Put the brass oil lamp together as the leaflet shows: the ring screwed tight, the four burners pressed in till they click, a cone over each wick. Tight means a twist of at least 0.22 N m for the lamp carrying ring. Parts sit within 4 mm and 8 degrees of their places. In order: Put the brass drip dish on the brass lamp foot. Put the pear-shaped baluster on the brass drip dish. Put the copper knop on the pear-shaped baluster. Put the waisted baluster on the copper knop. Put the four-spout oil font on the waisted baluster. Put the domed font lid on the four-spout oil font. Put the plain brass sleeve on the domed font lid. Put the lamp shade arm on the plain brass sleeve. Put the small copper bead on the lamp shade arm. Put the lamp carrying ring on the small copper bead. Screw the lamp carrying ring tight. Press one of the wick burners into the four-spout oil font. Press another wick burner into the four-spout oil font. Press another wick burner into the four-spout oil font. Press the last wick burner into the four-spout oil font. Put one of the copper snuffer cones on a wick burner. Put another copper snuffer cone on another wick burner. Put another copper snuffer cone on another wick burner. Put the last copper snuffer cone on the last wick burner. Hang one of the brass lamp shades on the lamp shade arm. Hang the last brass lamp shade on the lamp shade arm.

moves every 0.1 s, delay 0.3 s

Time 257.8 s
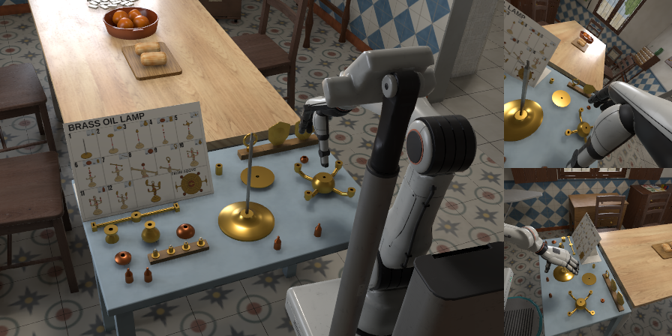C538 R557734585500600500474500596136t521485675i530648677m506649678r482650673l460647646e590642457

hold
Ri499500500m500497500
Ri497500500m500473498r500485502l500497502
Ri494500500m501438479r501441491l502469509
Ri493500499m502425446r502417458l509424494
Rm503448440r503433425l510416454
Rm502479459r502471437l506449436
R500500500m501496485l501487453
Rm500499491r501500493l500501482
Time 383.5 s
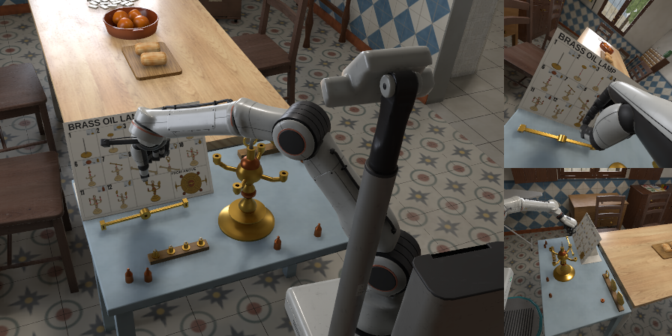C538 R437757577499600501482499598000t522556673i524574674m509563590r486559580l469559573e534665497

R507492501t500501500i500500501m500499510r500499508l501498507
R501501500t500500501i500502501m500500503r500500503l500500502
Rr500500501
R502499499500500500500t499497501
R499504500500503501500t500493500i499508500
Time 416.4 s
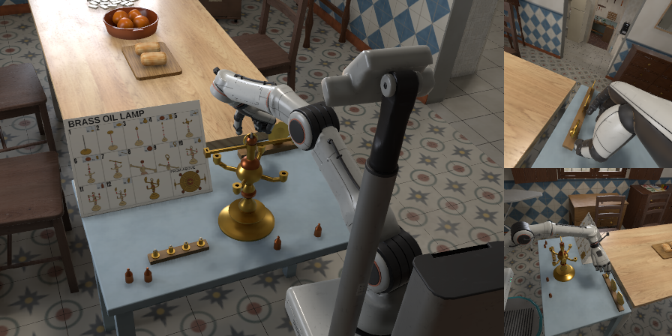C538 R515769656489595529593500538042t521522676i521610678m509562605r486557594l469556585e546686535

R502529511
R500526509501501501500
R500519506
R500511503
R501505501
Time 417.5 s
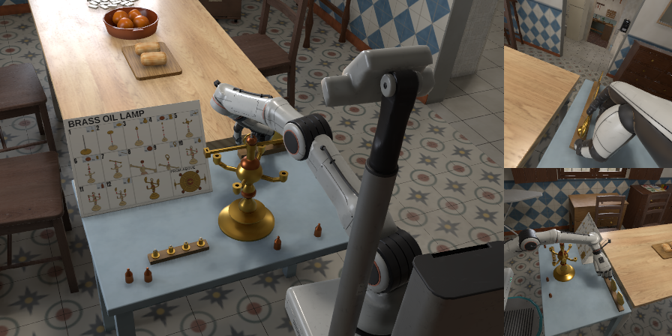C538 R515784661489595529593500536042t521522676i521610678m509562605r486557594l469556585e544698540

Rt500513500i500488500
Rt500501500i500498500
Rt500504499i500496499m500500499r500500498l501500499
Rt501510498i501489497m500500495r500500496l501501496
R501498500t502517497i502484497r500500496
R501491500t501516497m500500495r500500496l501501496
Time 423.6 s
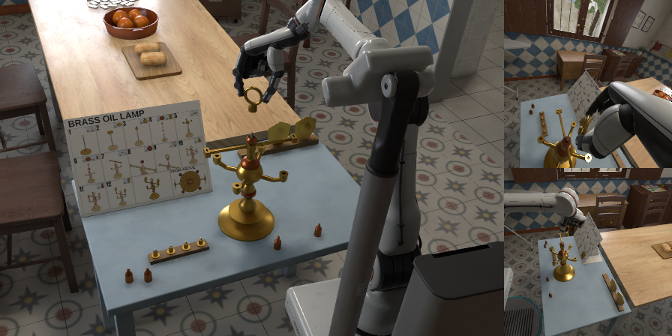C538 R512694584488595471407499536030t521531676i521602678m509564589r486561579l469559572e580645496

R500503491499480500500
R499504493498481499500
R499504494498481499500
R499504495499481500500
R500505495499481500500
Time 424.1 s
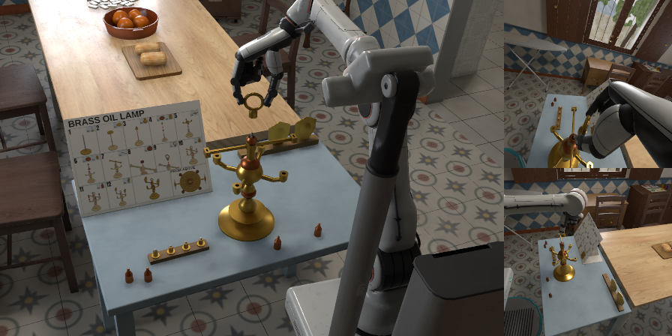C538 R512696579499595469400499501030t521531676i521602678m509564589r486561579l469559572e577649505

R499505495499481499500
R499506495499482499500
R499507495499483500500
R499508496499485500500
R500510497499491499500t500517497i503483496
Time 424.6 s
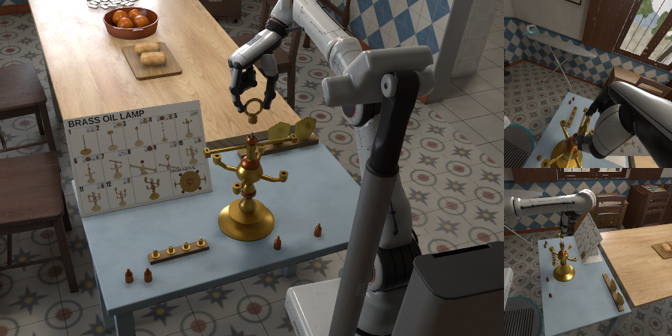C538 R511698577510595471406499466030t521531676i521602678m509564589r486561579l469559572e571656515

R501512498499496499500
hold
R501501499
R501499499
hold
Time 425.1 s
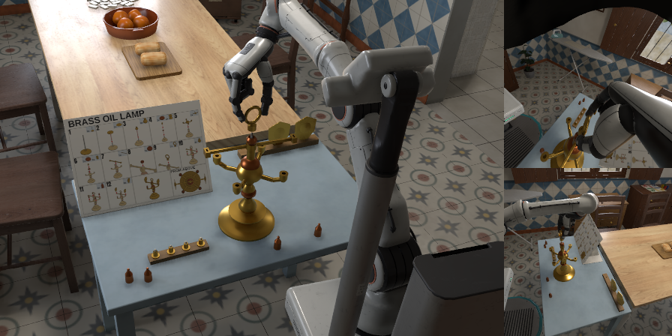C538 R511704576515595473414499449030t520531677i522601678m509564589r486561579l469559572e566660520

hold
hold
Rt502518496
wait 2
R502500499t503517497
R502502499
R502502499
R501500499
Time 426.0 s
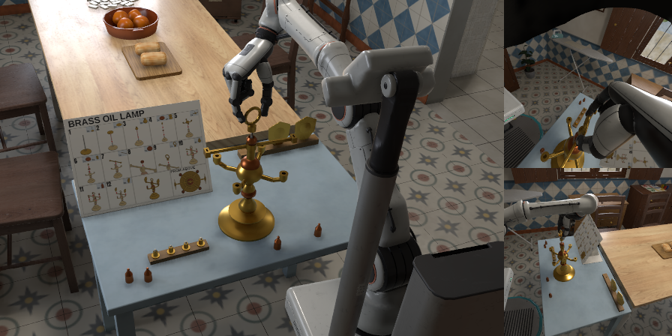C538 R511704576515595472414499449030t520531676i522601678m509564589r486561579l469559572e566661520

R501500499
R501501499
R501502499
R501502499
R501502499
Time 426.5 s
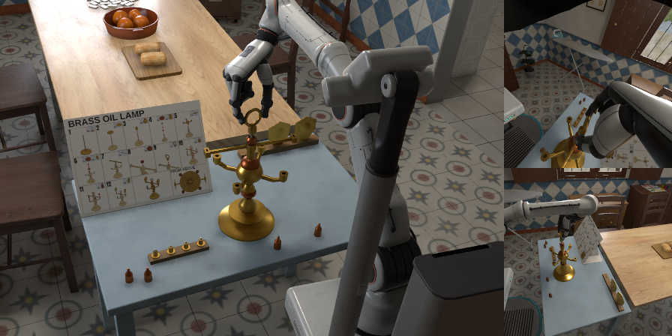C538 R511705576515595472414499449030t521531676i522601678m509564589r486561579l469559572e566660520

R501502499
R501502499
R501501499
R502501499
R502502499
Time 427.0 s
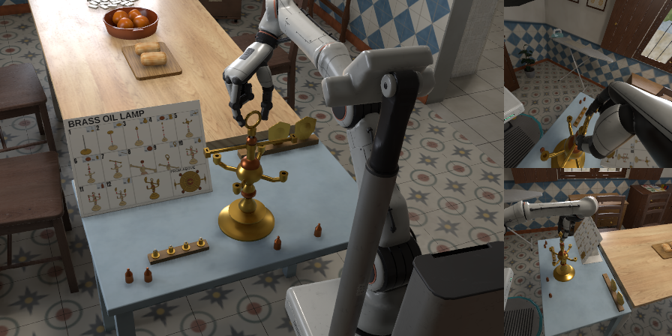C538 R511707576515595472414499449030t521531676i522601678m509564589r486561579l469559572e566660520

R501502499
R501501499
R501498499
hold
Rt503517497i501484497
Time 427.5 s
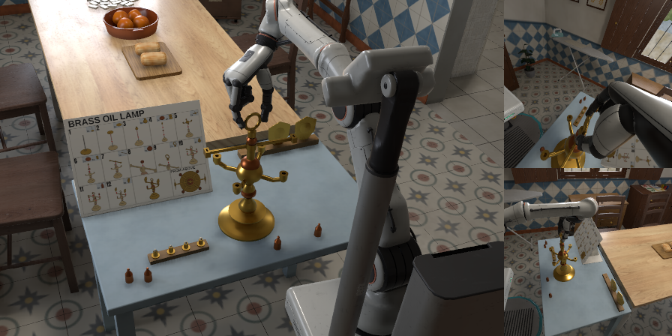C538 R511709576515595472414499449030t521531676i522601678m509564589r486561579l469559572e566660520

hold
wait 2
R502499499t501511498i501490498
R502499498499501501500t500502500i500498500
R504499497498502503500t500499500i500501500
R507500495497503506500t501499500i501501500
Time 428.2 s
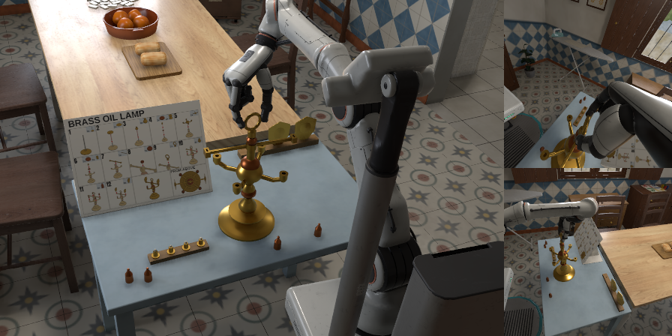C538 R511709576515595472414499449030t522531677i521601678m509564589r486561579l469559572e566660520

R510500494496503507500t501498500i501502500
R513500494495503507500t500497500i500503500m500500501r500500501l500500501
R519500496495502507500t500494500i500506500m500499507r500500504l500499502
R521500502496502506500m500499508r500499506l501497508
R505500512m500500509r500497510l501498505
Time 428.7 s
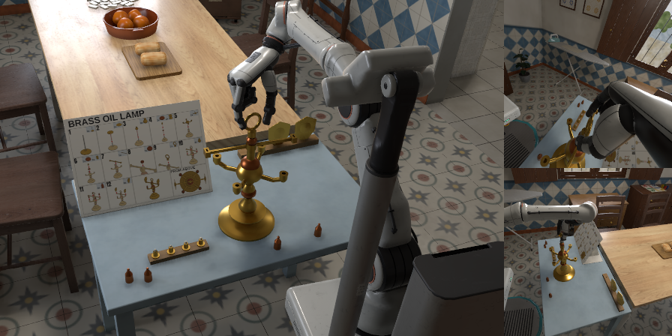C538 R513709574508595468413491452033t522529677i522603678m509564589r486561579l469559572e570658518

R487502521499500501500t500499500m500500508l502497505
R488502526m500499507r500500503l501498504
R501501528i499500500r500500503
R516499523500501500500l500500502
R526499512m500500501l500501502
